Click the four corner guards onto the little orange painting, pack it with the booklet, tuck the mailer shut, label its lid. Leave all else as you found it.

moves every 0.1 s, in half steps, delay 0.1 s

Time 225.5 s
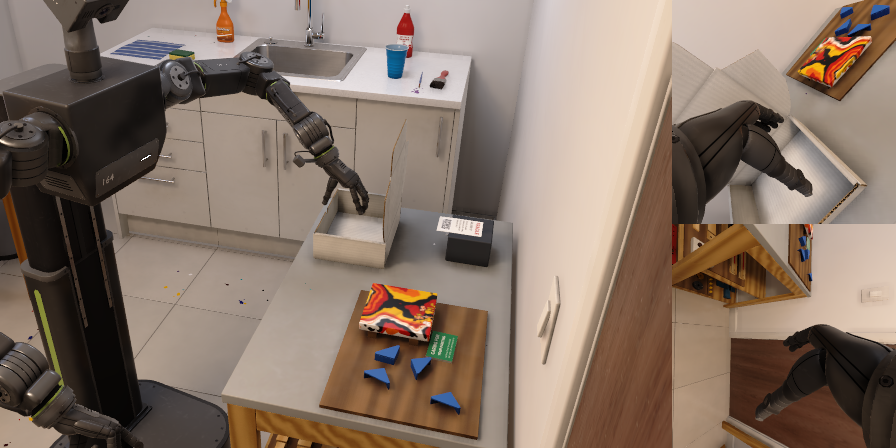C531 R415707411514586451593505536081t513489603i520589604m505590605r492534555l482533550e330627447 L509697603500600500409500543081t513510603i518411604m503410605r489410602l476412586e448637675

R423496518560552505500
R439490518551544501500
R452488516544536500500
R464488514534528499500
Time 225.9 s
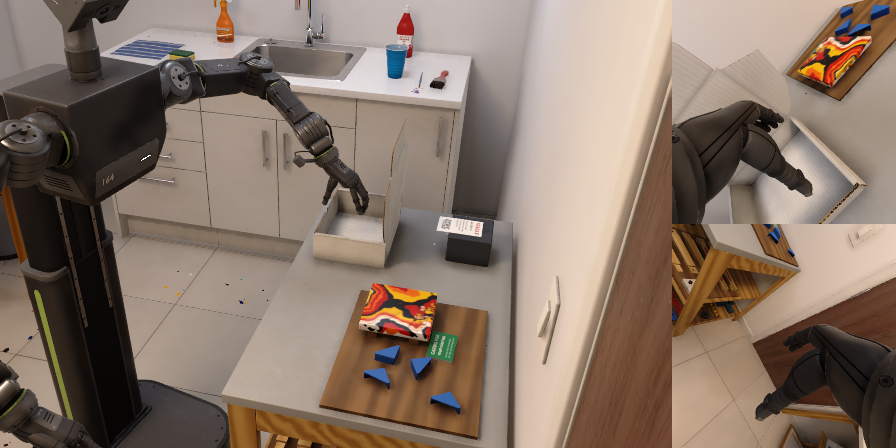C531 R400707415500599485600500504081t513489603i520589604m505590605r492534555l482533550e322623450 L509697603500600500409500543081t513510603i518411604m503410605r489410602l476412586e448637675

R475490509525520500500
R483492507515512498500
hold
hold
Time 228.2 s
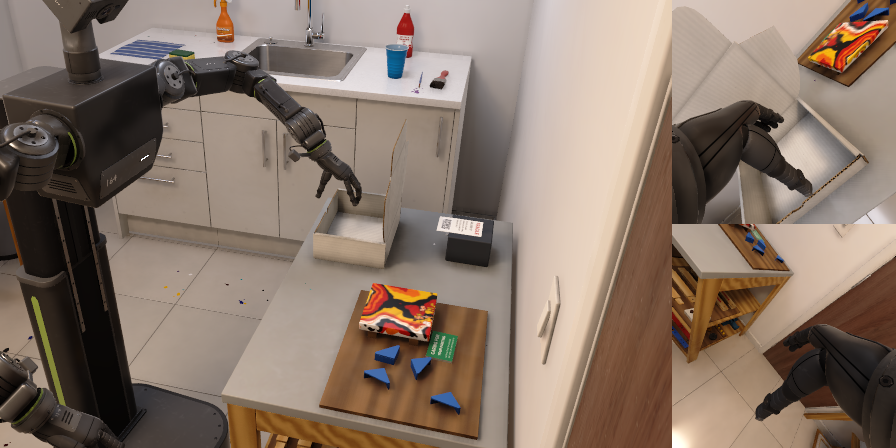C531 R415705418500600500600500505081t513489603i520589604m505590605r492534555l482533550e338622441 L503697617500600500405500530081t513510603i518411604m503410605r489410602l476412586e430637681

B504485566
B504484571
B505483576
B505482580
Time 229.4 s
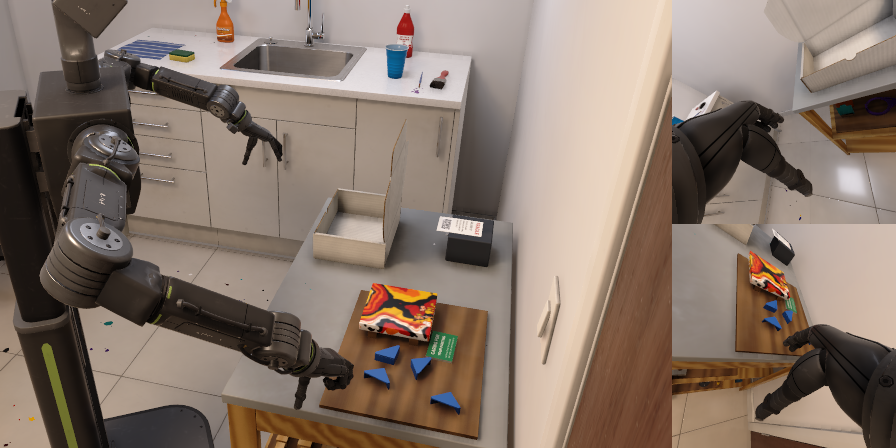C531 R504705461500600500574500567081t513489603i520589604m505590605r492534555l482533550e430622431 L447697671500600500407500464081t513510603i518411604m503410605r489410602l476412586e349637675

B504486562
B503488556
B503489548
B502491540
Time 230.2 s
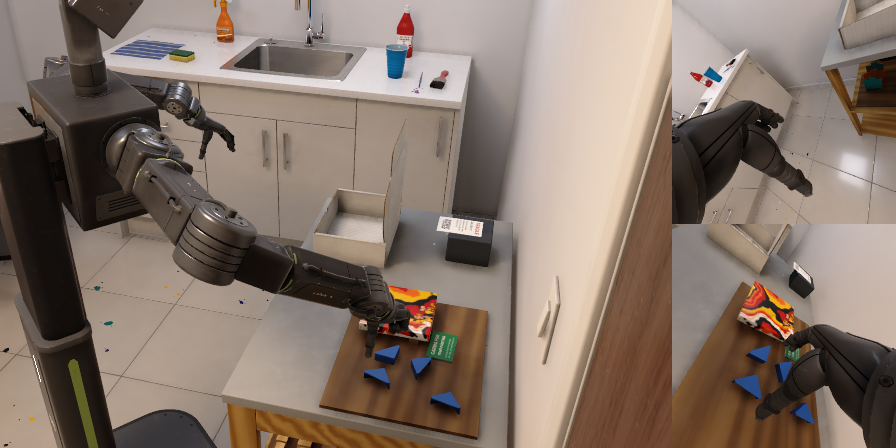C531 R527705491500600500554500584081t513489603i520589604m505590605r492534555l482533550e461622442 L418697679500600500419500441081t513510603i518411604m503410605r489410602l476412586e325637660

hold
hold
hold
hold
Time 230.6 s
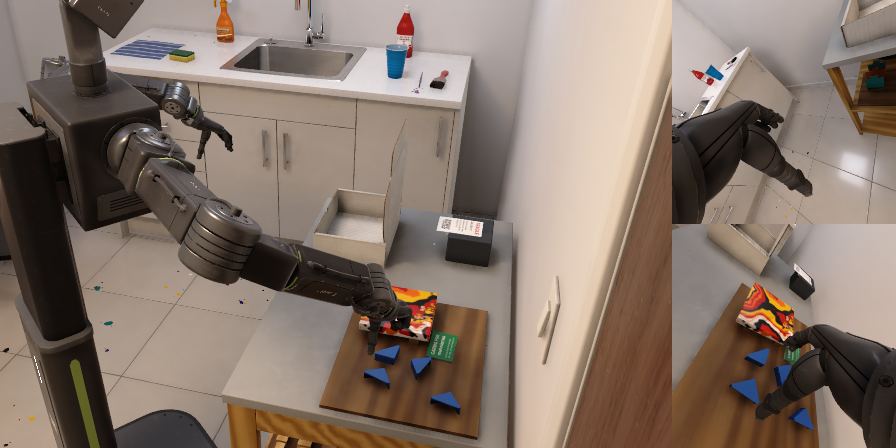C531 R527705492500600500554500584081t513489603i520589604m505590605r492534555l482533550e461622442 L417697680500600500420500441081t513510603i518411604m503410605r489410602l476412586e325637660

R498508496t500502501i500495501m500498500
R496520495t500507501i500489501m500492500
R495536492t500511501i500486501m500488500
R495546490t500512501i500488500m500488500
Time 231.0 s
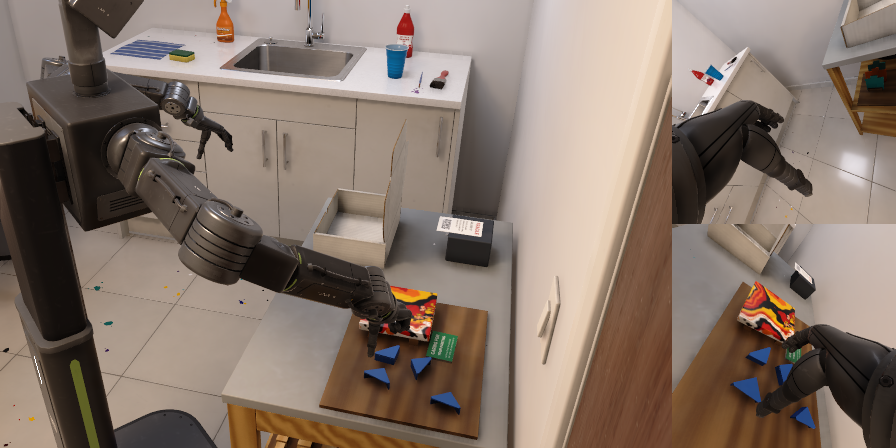C531 R527708491500600500554500584072t513496604i520579606m505583605r492534555l482533550e462623442 L417697680500600500420500441081t513510603i518411604m503410605r489410602l476412586e325637660

R495544490t500512500i500489500m500488500
R496536491t500511500i500496500m500489500
R496524495t500504500i500496500m500495500
R497512498500502500500t500501500i501500500
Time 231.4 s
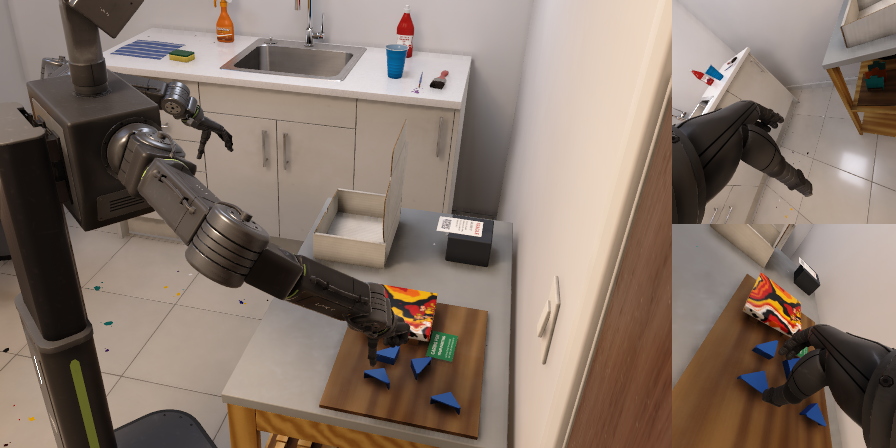C531 R526715490500600500554500584048t513508605i520570606m505570605r492534555l482533550e464625443 L418697680500600500420500441081t513510603i518411604m503410605r489410602l476412586e325637660

R498504499t500510499i500494499m500496499r500500499l501500499
Rt500501500i500499500m500498500r500500501l501500500
R498500499t500506500i500496500m500496500r501500500
Rt500498500i500502500m500500501r500500501
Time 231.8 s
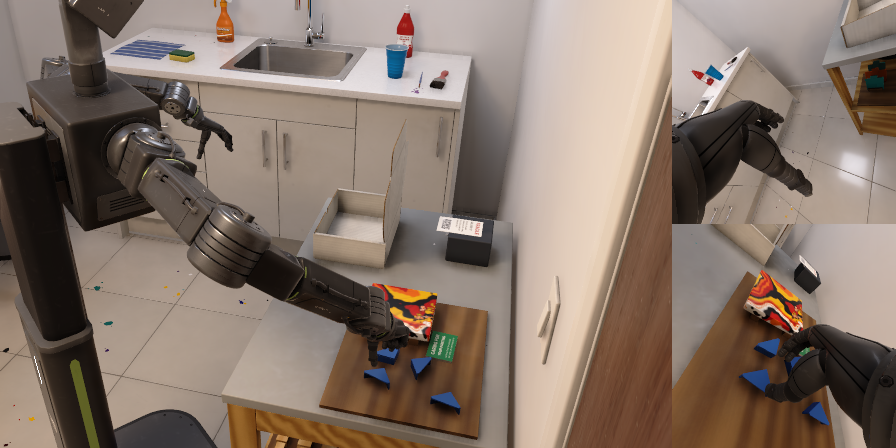C531 R526715490500600500555500584041t513513605i520566605m505567605r492534556l482533550e464625444 L417697680500600500420500441081t513510603i518411604m503410605r489410602l476412586e325637660

Ri500501500
Rm500501500
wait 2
R498506499
R497518498
R494536499
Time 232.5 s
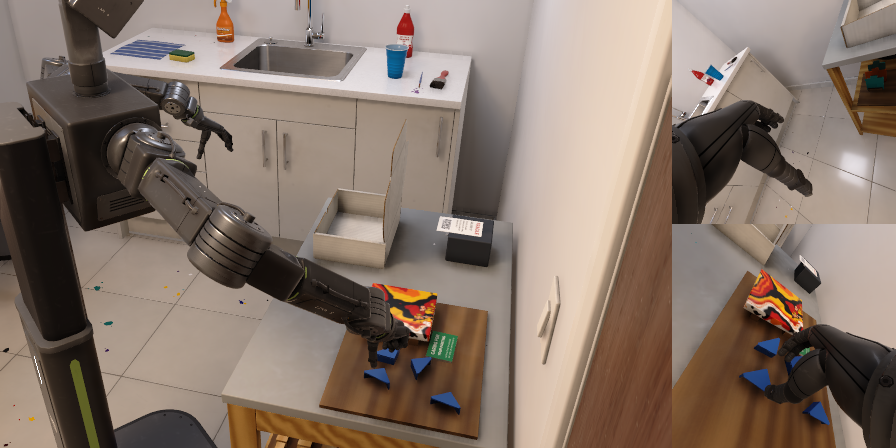C531 R526716489500600500555500584044t513511604i520568605m505567605r492534556l482533550e464625444 L417697680500600500420500441081t513510603i518411604m503410605r489410602l476412586e325637660

R494550499497498501500
R495556497
R495556497
R495548497
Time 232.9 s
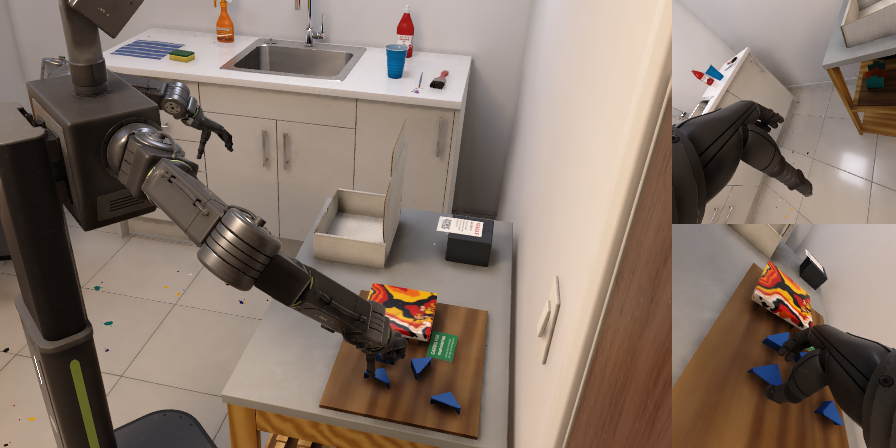C531 R526725489500600500554501584044t513511604i520568605m505567605r492534556l482533550e468628447 L418697680500600500420500441081t513510603i518411604m503410605r489410602l476412586e325637660

R497538498
R498526499
R498518499
hold
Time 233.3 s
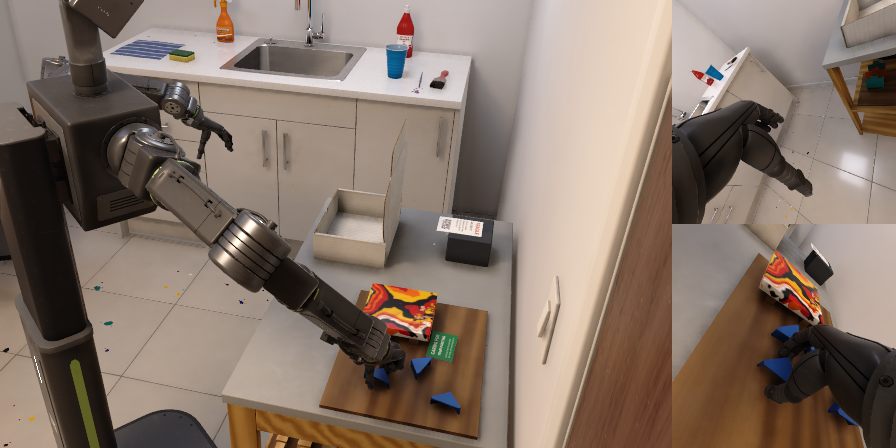C531 R526730489500600499554501584043t513511604i520567605m505567605r492534556l482533550e471630449 L417697680500600500420500441081t513510603i518411604m503410605r489410602l476412586e325637660

hold
hold
hold
R497498501
R498492499
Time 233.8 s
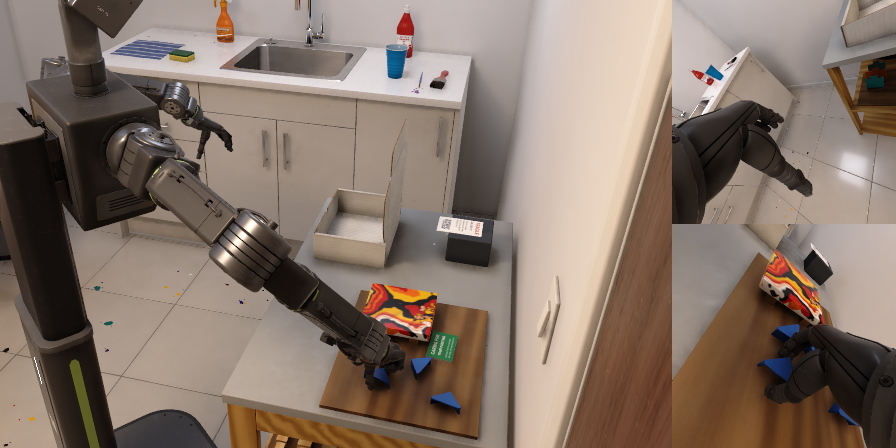C531 R526730489500600500554500584043t513511604i520567605m505567605r492534556l482533550e471630449 L417697680500600500420500441081t513510603i518411604m503410605r489410602l476412586e325637660

R498484499m500501500
R498480499m500501500
R498482499
hold
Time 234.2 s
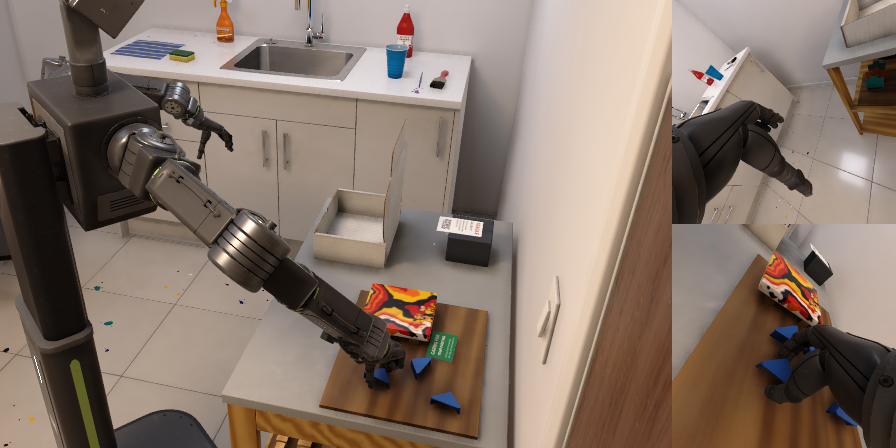C531 R526728489500600499554501584044t513511604i520568605m505568605r492534556l482533550e469629448 L418697680500600500420500441081t513510603i518411604m503410605r489410602l476412586e325637660

hold
Rt500503500i500497500m500497500
Rt500509500i500492500m500492500
R497498501t500512500i500488500m500488500
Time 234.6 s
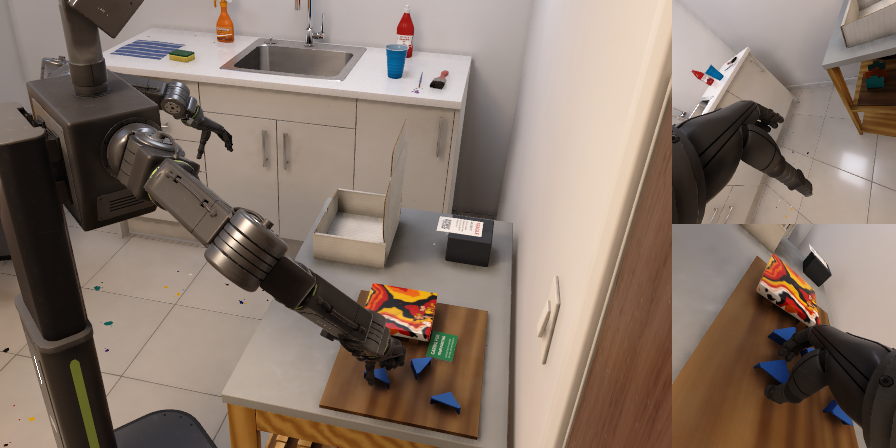C531 R526727489500600499554501584042t513512604i520566605m505567605r492534556l482533550e469629448 L417697680500600500420500441081t513510603i518411604m503410605r489410602l476412586e325637660

Rt500508500i500492500m500491500
Rt500501500i500499500m500499500r500500499l500500499
Rt500501500i500501500r500500498
Rt500503499i500499499m500499499l500500498
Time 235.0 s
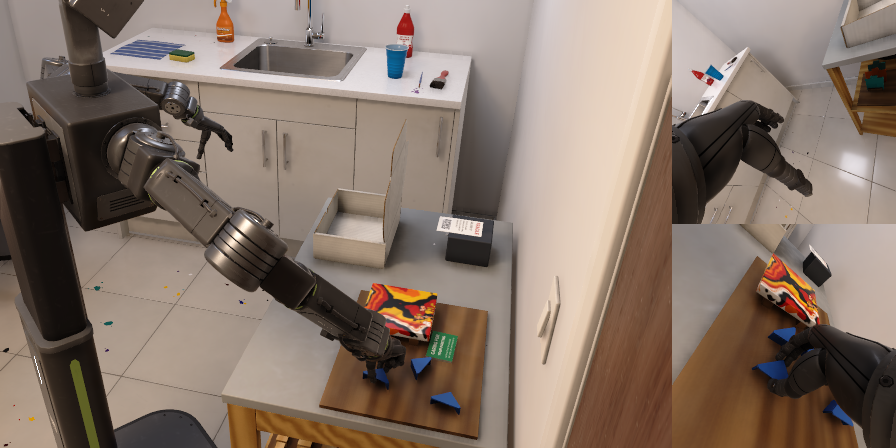C531 R525727489500600499554501584027t513519605i520559605m505559605r492534555l482533550e469629448 L417697680500600500420500441081t513510603i518411604m503410605r489410602l476412586e325637660

hold
Ri500498500m500498500r500500499
hold
hold
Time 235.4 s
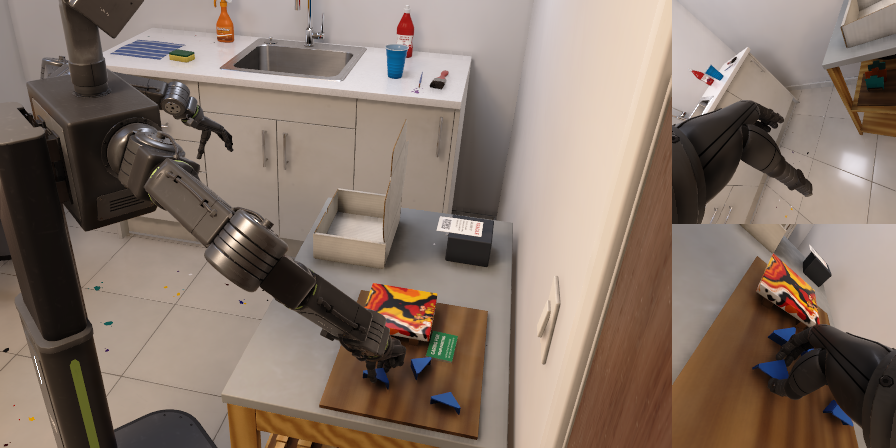C531 R525727489500600499554501584026t513520604i520558605m505559605r492534554l482533548e469629448 L417697680500600500420500441081t513510603i518411604m503410605r489410602l476412586e325637660

R498490499t500502500
R500478500
R503456507
R508440517500502500500
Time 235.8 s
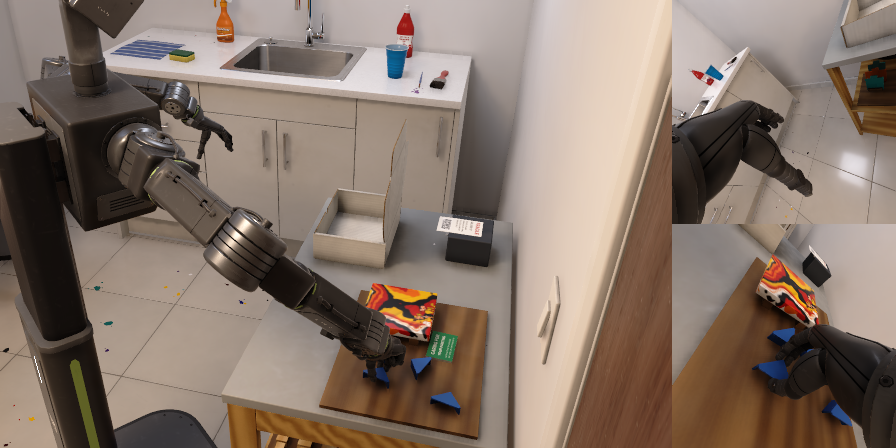C531 R526725489500600499554501584026t513520604i520558606m505559605r492534553l482533548e468628447 L418697680500600500420500441081t513510603i518411604m503410605r489410602l476412586e325637660

R521438539500506500500
R535446562501512498500
R551464588501518498500
R561482606503522499500
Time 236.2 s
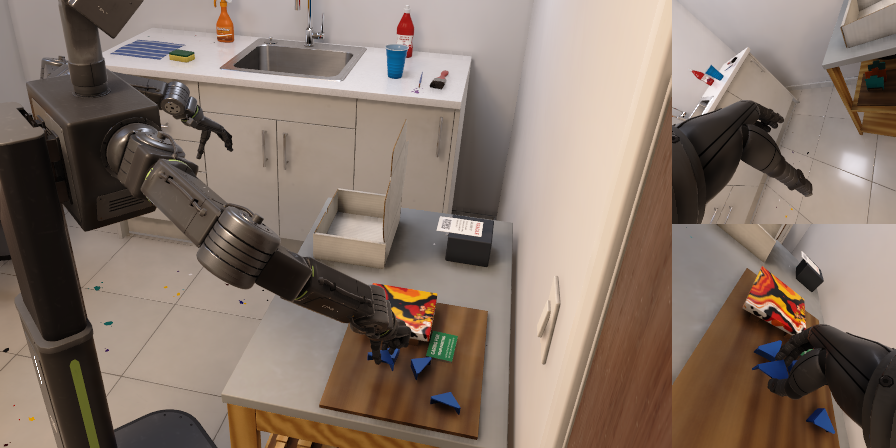C531 R529716496500600499557501582026t513520604i520558606m505559605r492534553l482533548e469627447 L417697680500600500420500441081t513510603i518411604m503410605r489410602l476412586e325637660

R567492620502526501500
R569496623500528500500
R571496624499530497500
R571496624499530497500
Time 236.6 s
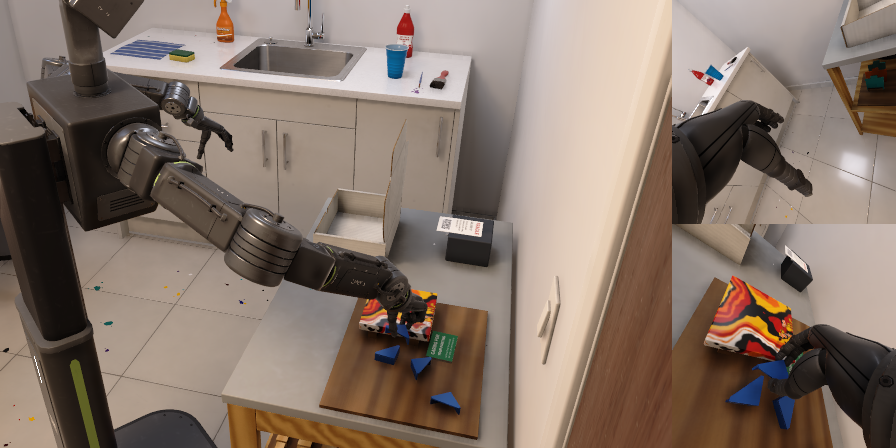C531 R540715514498600499568502574026t513520604i520558606m505559605r492534553l482533548e479633457 L418697680500600500420500441081t513510603i518411604m503410605r489410602l476412586e325637660

R571498624499528497500
R572498623501528498500
R569498621501528498500
R564498613501526498500
